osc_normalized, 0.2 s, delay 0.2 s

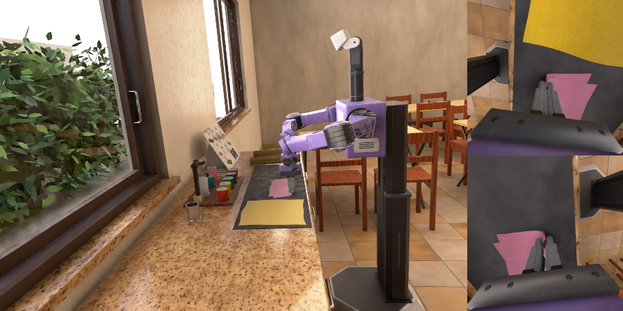R 386 39 26, 0 0 -100, -100 0 0, 10. L 387 231 26, 0 -1 -100, 100 1 0, 3. Base. Camera 360 1665 543, 19 -96 -23, -98 -17 -10

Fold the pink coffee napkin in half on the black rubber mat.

[0.000, 0.000, 0.000, 0.000, 0.000, 0.000, 0.88, 0.000, 0.000, 0.000, 0.000, 0.000, 0.000, 0.88, 0.000, 0.000, 0.000]
